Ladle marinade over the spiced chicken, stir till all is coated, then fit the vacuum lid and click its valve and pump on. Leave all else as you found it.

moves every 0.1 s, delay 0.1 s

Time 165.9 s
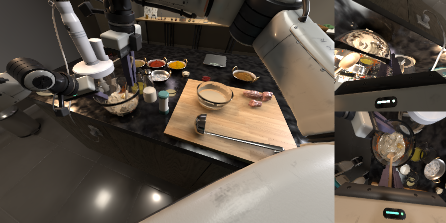C548 R465562343490599507528497596011e543508318 L424588352508579561404522484011e382547246 E478547

hold
hold
hold
hold
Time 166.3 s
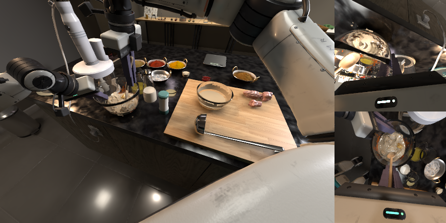C548 R465562343490599507528497596011e543508318 L424588352508579561404522484011e382547246 E478547

hold
hold
hold
hold
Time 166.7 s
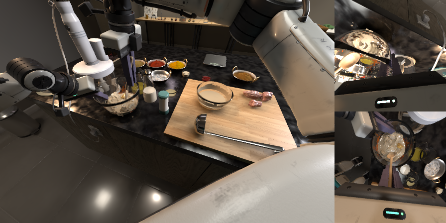C548 R465562343490599507528497596011e543508318 L424588352508579561404522484011e382547246 E478547

hold
hold
hold
L500498499500500497500
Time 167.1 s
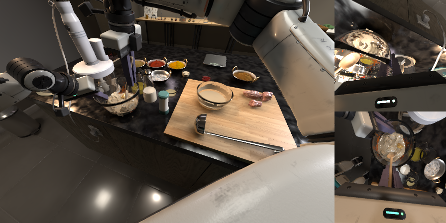C548 R465562343490599507528497596011e543508318 L424588352508579561404522484011e382547246 E478547

hold
hold
hold
L500497499500500497500
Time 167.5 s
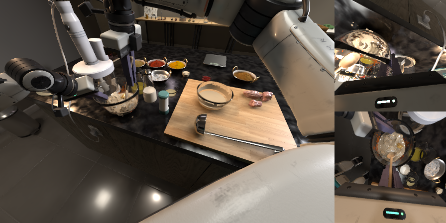C548 R465562343490599507528497596011e543508317 L424588352509578561404523484011e381547246 E478547

hold
hold
hold
L500497499500500498500
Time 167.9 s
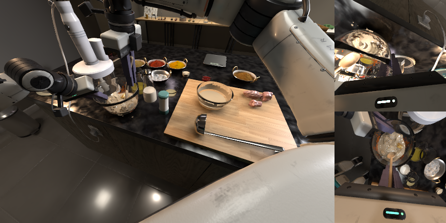C548 R465562343490599507528497596011e543508317 L424588352509579561404524484011e381548246 E478547

L500497499500500497500
hold
hold
hold
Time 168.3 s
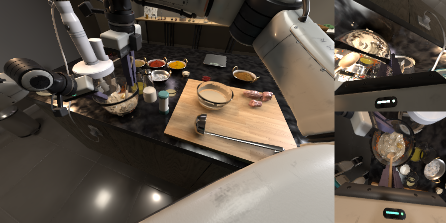C548 R465562343490599507528497596011e543508317 L424588352510579561404524484011e381548246 E478547

R503494498500500502500 L501499500501500501525
R507486497501500504500
R512476496501501507500 L500500499500500499500
R517469495501502510500
